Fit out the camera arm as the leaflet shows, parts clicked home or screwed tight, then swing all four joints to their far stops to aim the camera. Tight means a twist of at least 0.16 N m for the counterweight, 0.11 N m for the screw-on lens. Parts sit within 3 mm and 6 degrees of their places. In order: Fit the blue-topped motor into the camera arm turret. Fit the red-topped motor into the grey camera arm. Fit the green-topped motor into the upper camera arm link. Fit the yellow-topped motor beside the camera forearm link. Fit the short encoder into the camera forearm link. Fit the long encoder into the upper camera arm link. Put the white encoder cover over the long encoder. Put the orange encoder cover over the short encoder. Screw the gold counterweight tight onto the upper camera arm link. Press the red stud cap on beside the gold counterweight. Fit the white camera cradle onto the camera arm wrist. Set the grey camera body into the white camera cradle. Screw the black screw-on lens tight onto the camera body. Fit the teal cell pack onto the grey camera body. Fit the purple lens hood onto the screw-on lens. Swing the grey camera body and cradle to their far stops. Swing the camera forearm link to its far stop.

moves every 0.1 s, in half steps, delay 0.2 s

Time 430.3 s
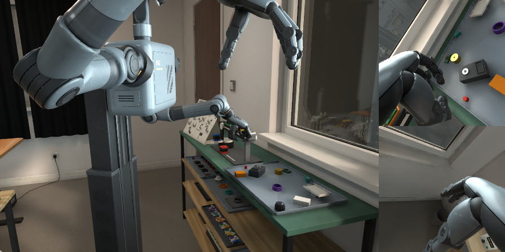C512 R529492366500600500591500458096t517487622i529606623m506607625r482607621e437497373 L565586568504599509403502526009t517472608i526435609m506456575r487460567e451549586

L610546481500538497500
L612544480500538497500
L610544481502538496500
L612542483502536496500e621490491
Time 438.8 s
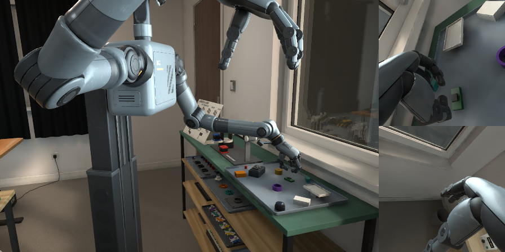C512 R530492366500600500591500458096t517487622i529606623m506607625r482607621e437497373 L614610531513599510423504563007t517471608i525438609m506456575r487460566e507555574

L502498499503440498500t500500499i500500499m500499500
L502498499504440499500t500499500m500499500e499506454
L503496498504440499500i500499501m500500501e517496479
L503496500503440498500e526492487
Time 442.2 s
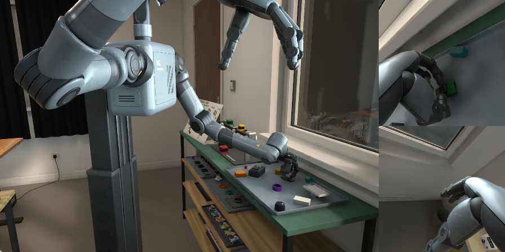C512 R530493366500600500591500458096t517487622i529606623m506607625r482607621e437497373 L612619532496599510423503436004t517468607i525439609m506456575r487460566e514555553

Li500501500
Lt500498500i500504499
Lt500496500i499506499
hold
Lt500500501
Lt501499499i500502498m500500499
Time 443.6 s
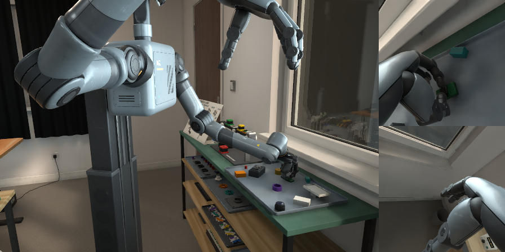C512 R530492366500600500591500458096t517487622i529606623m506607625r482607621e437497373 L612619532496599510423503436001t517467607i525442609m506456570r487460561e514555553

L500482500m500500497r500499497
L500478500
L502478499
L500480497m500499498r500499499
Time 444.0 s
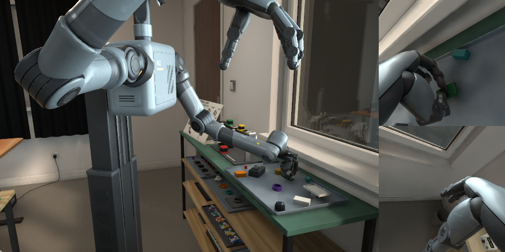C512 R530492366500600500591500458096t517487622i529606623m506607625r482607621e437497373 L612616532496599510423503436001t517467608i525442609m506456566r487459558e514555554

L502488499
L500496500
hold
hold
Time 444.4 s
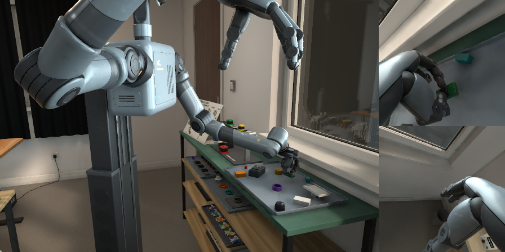C512 R530492366500600500591500458096t517487622i529606623m506607625r482607621e437497373 L612613532496599510423503436001t517467608i525442609m506455564r487458557e514555554

L494488505
L483478511500502500500
L458472528
L437470546498502501500
L417464559498504501500
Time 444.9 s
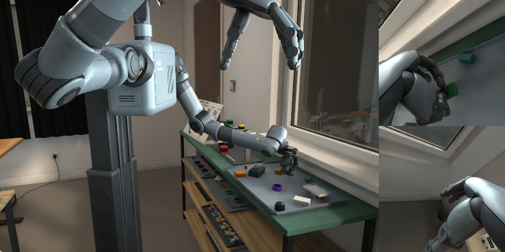C512 R530493366500600500591500458096t517487622i529606623m506607625r482607621e437497373 L610611533496599510423503437001t517467608i525442609m506455564r487458557e512556556

L407460566500504500500e408510571
L401460569501504502500
L401460569501504502500
L401458569501506502500
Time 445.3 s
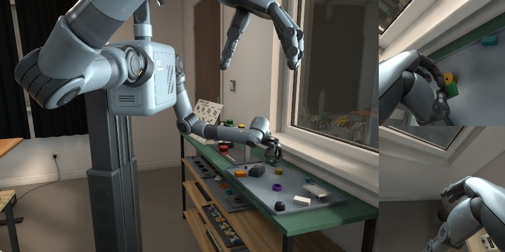C512 R530492366500600500591500458096t517487622i529606623m506607625r482607621e437497373 L594603545496600509421503439001t517467608i525442609m506455564r487458557e496560569

L404458569
L409456575501504502500e401464559
L417456582500504503500e404452559
L430454592500506503500
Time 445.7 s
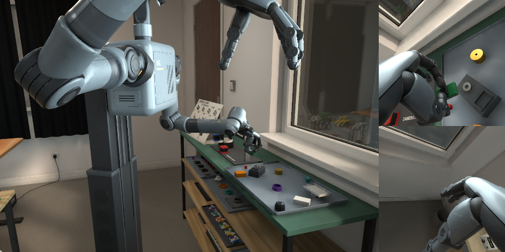C512 R530492366500600500591500458096t517487622i529606623m506607625r482607621e437497373 L573594559497599510419503442001t517467608i525442609m506455564r487458557e473557581

L446452599501506502500
L468450607500506500500
L486450611500506500500
L503452613501504502500
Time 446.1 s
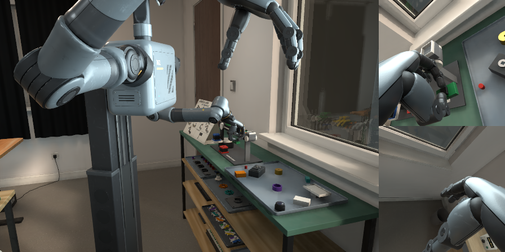C512 R530492366500600500591500458096t517487622i529606623m506607625r482607621e437497373 L558585579496599510416502445001t517467608i525442609m506455564r487458557e454545593

L516452616503504500500e499464537
L521454616503504500500e507466538
L523456615500506500500e513470536
L526464615500506500500e521474532
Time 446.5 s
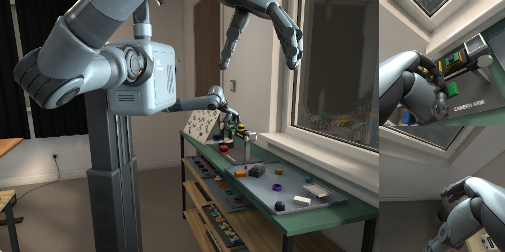C512 R530492366500600500591500458096t517487622i529606623m506607625r482607621e437497373 L557574603497599510414502448001t517466608i525442609m506455564r487458557e448536600

L527476611502504499500e527478530
L527500591502502499500
L524522565502502499500
L517538535
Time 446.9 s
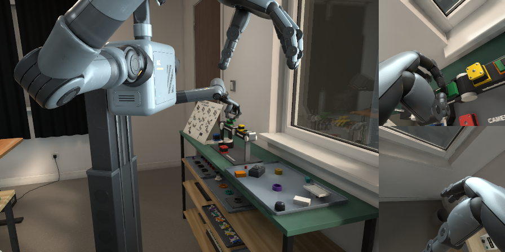C512 R530492366500600500591500458096t517487622i529606623m506607625r482607621e437497373 L563566628497599510412502452001t517466608i525442609m506455564r487458557e453531607

L509542511
L502528499
hold
hold
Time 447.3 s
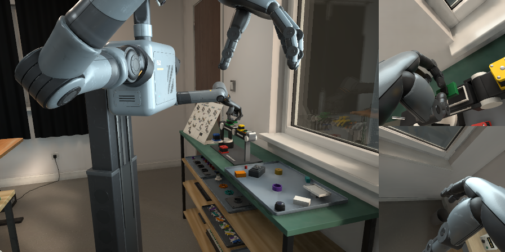C512 R530492367500600500591500458096t517487622i529606623m506607625r482607621e437497373 L567573637497599510412502453001t517466608i525442609m506455564r487458557e457531608

hold
L499510498500504500500
L497520500500508500500
L497522500
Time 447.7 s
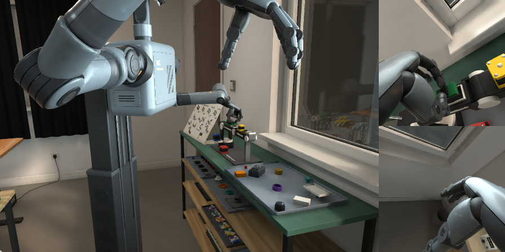C512 R530492366500600500591500458096t517487622i529606623m506607625r482607621e437497373 L567574637498599510412503453001t517466608i525442609m506455564r487458557e456532608

L500518500
L500510500
hold
L500506500
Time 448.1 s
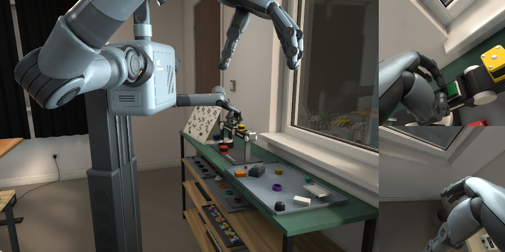C512 R530492366500600500591500458096t517487622i529606623m506607625r482607621e437497373 L567578637498599510410503456001t517467608i525442609m506455564r487458557e456533607

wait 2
L500512500
L500518500
L500524500
L498530501
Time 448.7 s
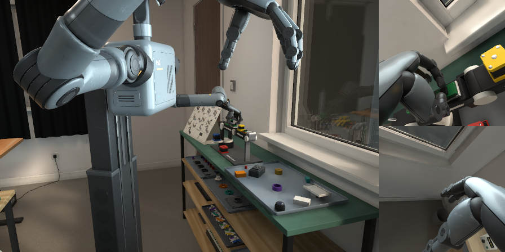C512 R529492366500600500591500458096t517487622i529606623m506607625r482607621e437497373 L567578637499599511410504456001t517467607i525442609m506455564r487458557e456533607

L498530501
L498526501498500504500
L500516500
L500506500
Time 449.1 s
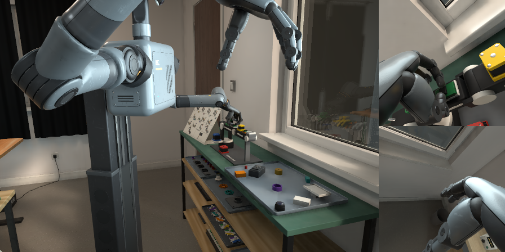C512 R529493366500600500591500458096t517487622i529606623m506607625r482607621e437497373 L567579637499599511410504456001t516467606i525442608m506455564r487458557e456533606

L500498500
L500494500
L500492500
L500494500
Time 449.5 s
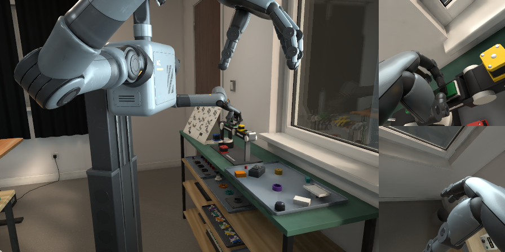C512 R530492366500600500591500458096t517487622i529606623m506607625r482607621e437497373 L567578637498599510410502456001t516467607i525443609m506455564r487458557e456533607

Lt502491496i499509495m500500499r500499499
hold
R500500500 L498496501t501493497i499507496
L498498501t501498499i500502499m500500501r500501500
L498502501t500501500i500499500m500500501r500501501
Li500498500
Lt500502500i500497500
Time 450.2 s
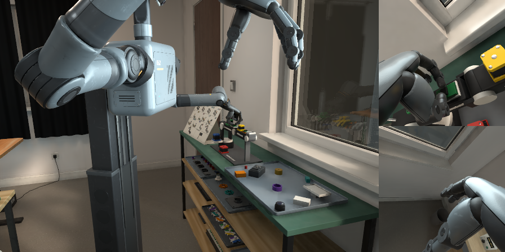C512 R530492367500600500591500458096t517487622i529606623m506607625r482607621e437497373 L567578637498599510410502456001t517467608i525443610m506455563r486457556e456533607

Lt500503500i500497500
Lt500506500i501493500m500500502r500500501
Lt500509500i501490500m500501505r500501505
R499500498 L500500497m500501507r500502506
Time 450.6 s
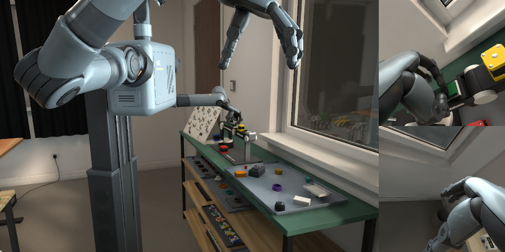C512 R530492367500600500591500458096t517487622i529606623m506607625r482607621e437497373 L566578637498599510410503456004t517468608i525440610m506455564r487458557e456533607

Lm500501507r500502506
Lt501501500i500499499m500500506r500501505
hold
hold
